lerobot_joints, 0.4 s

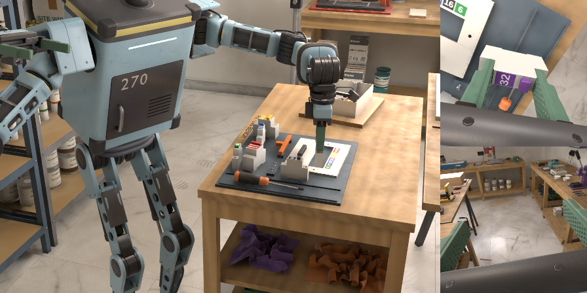R joints 34 54 52 129 -88 79 -6, 372 -436 1333, 91 40 -7, 41 -90 15, 110. L joints 99 28 -76 68 -101 96 80, 604 217 994, 1 0 -100, 67 -74 1, 44. Torso joints 472. Base. Camera 1532 -961 1678, -68 60 -43, 66 75 -1
{"right_j1.pos": 34.1, "right_j2.pos": 54.1, "right_j3.pos": 52.5, "right_j4.pos": 128.6, "right_j5.pos": -88.4, "right_j6.pos": 79.3, "right_j7.pos": -6.0, "right_grip.pos": 100, "left_j1.pos": 99.0, "left_j2.pos": 28.4, "left_j3.pos": -75.6, "left_j4.pos": 68.2, "left_j5.pos": -101.2, "left_j6.pos": 95.8, "left_j7.pos": 80.3, "left_grip.pos": 40, "t1.pos": 472.1, "forward.pos": 0.0, "left.pos": 0.0, "turn_left.pos": 0.0}

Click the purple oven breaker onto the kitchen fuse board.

{"right_j1.pos": 34.1, "right_j2.pos": 54.0, "right_j3.pos": 52.5, "right_j4.pos": 128.6, "right_j5.pos": -88.3, "right_j6.pos": 79.3, "right_j7.pos": -6.1, "right_grip.pos": 100, "left_j1.pos": 99.7, "left_j2.pos": 41.1, "left_j3.pos": -74.0, "left_j4.pos": 80.8, "left_j5.pos": -98.1, "left_j6.pos": 99.2, "left_j7.pos": 66.4, "left_grip.pos": 31, "t1.pos": 472.0, "forward.pos": -0.1, "left.pos": 0.0, "turn_left.pos": 0.0}
